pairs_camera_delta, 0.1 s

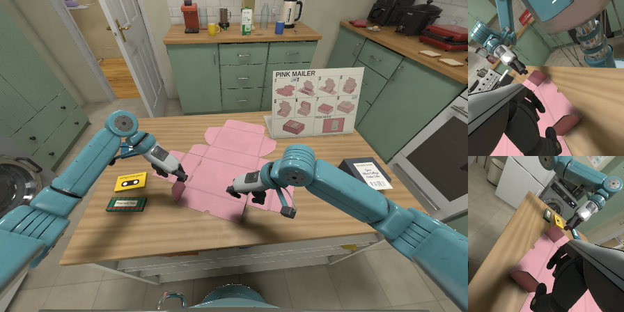R 38 133 523, 5 63 77, -95 -20 23, 19, tips 17 23 106, 17 70 108, 6 44 74. L -202 76 573, -2 61 79, -95 -25 17, 19, tips 17 -23 107, 17 -71 108, 6 -43 74. Base. Head 0 49. Camera 1379, 0 -66 -75

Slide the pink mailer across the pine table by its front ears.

R: position x=+0 y=+22 z=+22 rotation rx=-0.1 ry=+0.0 rz=+0.6 grip=-5 thumb thumb_x=+1 thumb_y=+2 thumb_z=+0 index index_x=+0 index_y=-2 index_z=-1 middle middle_x=+0 middle_y=+0 middle_z=+0 | L: position x=+1 y=+21 z=+23 rotation rx=-0.1 ry=-0.3 rz=+0.6 grip=-5 thumb thumb_x=+1 thumb_y=-3 thumb_z=-1 index index_x=+0 index_y=+3 index_z=-1 middle middle_x=+0 middle_y=+0 middle_z=+0 | base forward=+0 left=+0 turn_left=+0.0
